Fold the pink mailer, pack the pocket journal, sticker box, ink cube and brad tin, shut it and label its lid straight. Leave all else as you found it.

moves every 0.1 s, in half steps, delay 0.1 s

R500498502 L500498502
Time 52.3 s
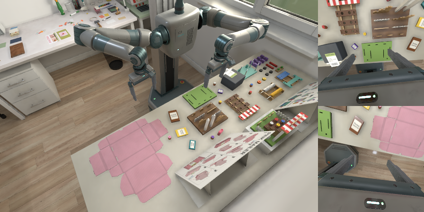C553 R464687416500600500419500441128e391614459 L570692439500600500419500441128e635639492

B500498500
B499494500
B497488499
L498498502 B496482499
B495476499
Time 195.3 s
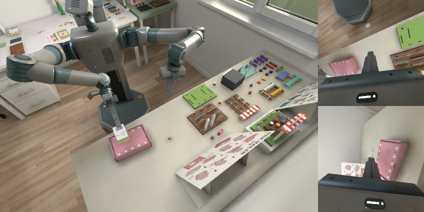C553 R432691362535550421479587545000e342609391 L498687416483598495594518529000e544644493

R502550494472500487500 L444516424500496500500
R502574494461498481500 L421524390500494502500
R500580492457498479500e594594487 L410526377500492502500
R500558498467498483500e592556505 L406526373498492502500
Re570518514 L406524375498492500500
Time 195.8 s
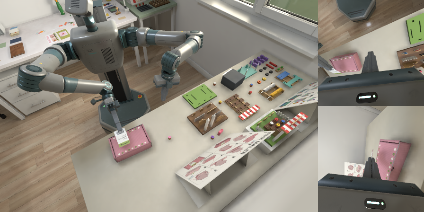C553 R432702360538531413487595528000e354624387 L487691399483598495593518532000e536644474

R500508504 L406524373496492500500
L404526371496492500500
L402528369496492502500
L404528369498492502500
L406526369498492502500
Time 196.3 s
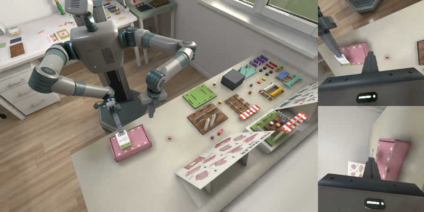C553 R432704360540525412490597522000e358624388 L471695377482598493591519537000e524644454

L408526373
L429520404496494500500
hold
hold
hold
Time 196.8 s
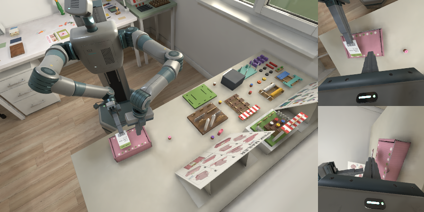C553 R432704360540525412490597523000e359624388 L455700355481598493589520540000e506646436

L498496500498500500500
hold
R498500502 L494500498
R504518508498500500500 L468520485504500492500
R512536514e534538501 L435546470507500482500
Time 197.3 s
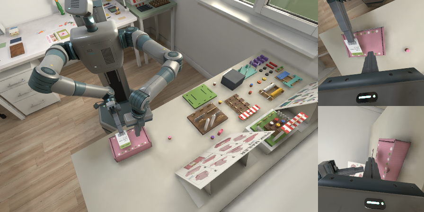C553 R432704360540525412490597523000e359624388 L455700355481598492589520540000e505646436

R512548514e544538505 L411574459513500472500
R506544508e542526509 L405588455513500466500
R500534504e536516511 L429578468511500472500
R498526502e528510509 L457558483
L484538495
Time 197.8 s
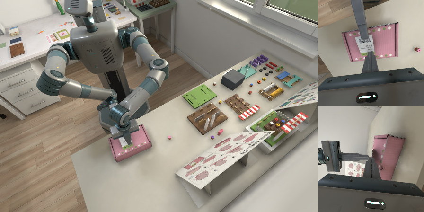C553 R434712361540524411490597522000e365629389 L441713348497600499591503541000e484649423

R502506502500500500514 L496526500
R500498502500500500512 L498516500
R500494502
R500494502
R498494504
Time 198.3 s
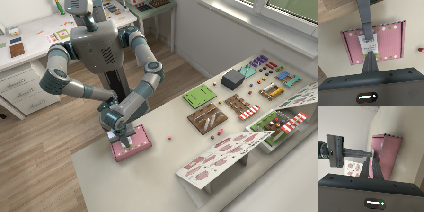C553 R434713362540524411490597522012e368629390 L439718347500600500591500541000e480651421

R493494516
R485494530
R476490551
R468486563 L498508502
R444470550508502504500e474466501 L496496506
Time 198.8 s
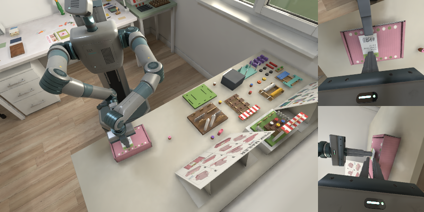C553 R432712365540524411490597522012e368629390 L439718347500600500591500541000e480651421

R417454527516502507500e428426496 L492484514
R394438505524502509500 L485482530
R386432500526500511500e332404487 L477486545
R410446501520500507500e352436489 L481502543
R446468502512500506500e400470491 L489518528e512508506
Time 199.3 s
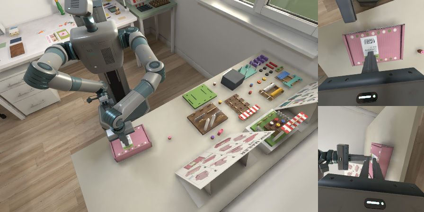C553 R417704371538535414486594532012e354616390 L437716350500600500591500541000e483649422

R480486501506500502500e454490495 L494524512
R496496500
L498496510
L495482518
L487480534
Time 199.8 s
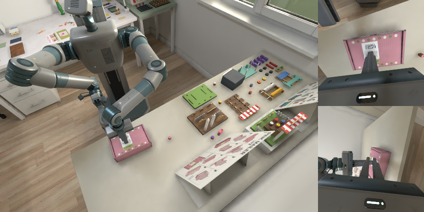C553 R411700371537540416484592537012e341612389 L436718353500600499591500541000e485649423

L479484547
L481502543
L487518528
L494522512
L498518504
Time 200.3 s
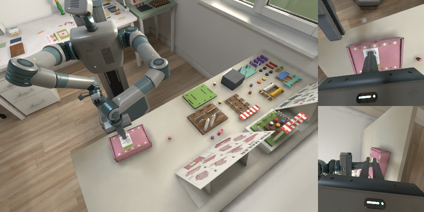C553 R411700371537540416484592537012e341612389 L433718360500600500591500541000e488649425

hold
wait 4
R500498500
hold
hold
R471488483514500508538e418484501 L514466512500500502523
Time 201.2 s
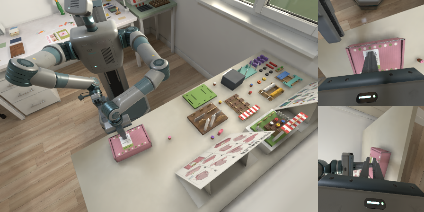C553 R411700371537540416484592537012e341612389 L433718360500600499591500541000e488649425

R443478466530500515540e344472507 L533424521498500504540
R416466453545502521540e284468517 L559392536496500506540
R408460453549500520540e279474529 L580382552496500510540
R407458455553500520540e297488538 L596390563496500510540
R415460457551498518535e335488543 L602400563496500512540
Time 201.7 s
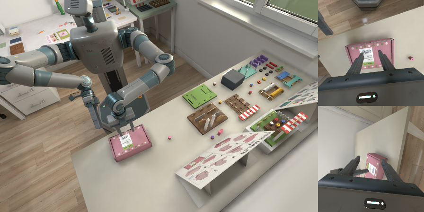C553 R400697364531558425476581553092e316608390 L440706364498600498591503541072e497643430

R439468468538498513500 L578428548498500508540
L545458529498500506516
hold
L506494506
hold
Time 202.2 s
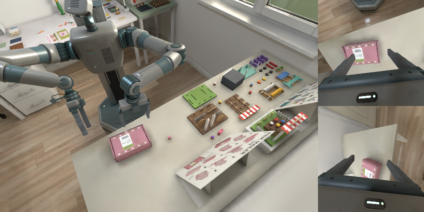C553 R389692358527576441469565570127e294605397 L453693372492600496591509541128e511638441

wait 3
R500498504
L502498502
hold
hold
L500498502
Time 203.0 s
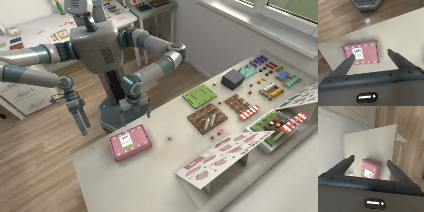C553 R389692358526576441469564570127e294605397 L454693372492600496591509541128e511638442

hold
hold
hold
hold
hold
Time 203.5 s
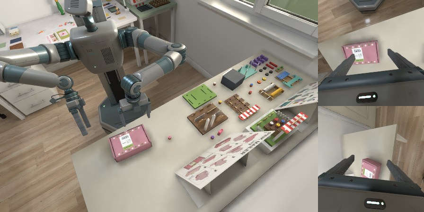C553 R389692358526576441469564570127e294605397 L454693372492600496591509541128e511638442

hold
hold
hold
hold
hold
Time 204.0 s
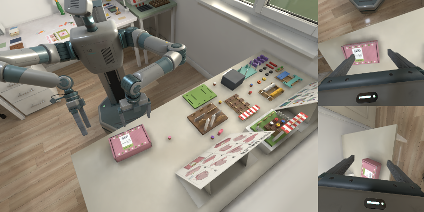C553 R389692358526576441469564570127e294605397 L454693372492600496591509541128e511638442

done
